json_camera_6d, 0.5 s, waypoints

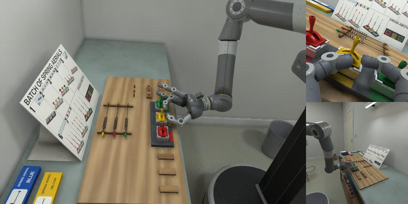R 51 43 1012, -96 18 -20, -26 -82 52, 12, tips 0 -19 157, 30 125 157, 0 17 160, -30 123 158. Base. Camera 708, 8 -79 -60
{"arm": {"position": [0.051, 0.043, 1.012], "rotation": [0.072, -0.549, -0.833, -0.259, -0.817, 0.516], "gripper": 0.012, "thumb": [0.000, -0.019, 0.157], "index": [0.030, 0.125, 0.157], "middle": [0.000, 0.017, 0.160], "ring": [-0.030, 0.123, 0.158]}, "base": [0.000, 0.000, 0.000]}

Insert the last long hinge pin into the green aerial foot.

{"arm": {"position": [0.072, 0.022, 1.009], "rotation": [0.045, -0.544, -0.838, -0.267, -0.815, 0.515], "gripper": 0.014, "thumb": [0.000, -0.020, 0.157], "index": [0.030, 0.125, 0.157], "middle": [0.000, 0.017, 0.160], "ring": [-0.030, 0.125, 0.157]}, "base": [0.000, 0.000, 0.000]}
